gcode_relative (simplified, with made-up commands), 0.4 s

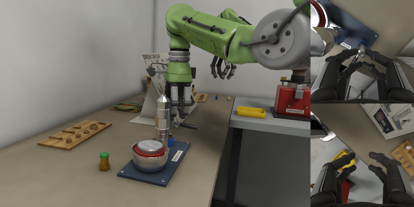R 404 -424 170, 0 0 -100, 90 -43 0, 31, tips 18 -23 146, 18 24 147, -18 24 147, -18 -24 147. L 335 95 102, 0 0 -100, 71 -70 0, 17, tips 19 14 145, 18 -19 146, -18 -6 146, -18 6 146. Base. Camera -9 682 287, 57 -79 -22, -81 -59 3

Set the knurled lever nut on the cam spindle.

T1 G91 G1 X0.0 Y0.0 Z0.0 A0.0 B0.0 C0.0 S31.3
T2 G91 G1 X7.9 Y-4.3 Z0.7 A0.1 B0.1 C28.1 S29.4
T2 M100 (thumb) -0.1 8.9 0.8
T2 M100 (index) 0.0 -8.3 0.5
T2 M100 (middle) 0.0 -11.3 0.8
T2 M100 (ring) 0.0 11.1 0.9
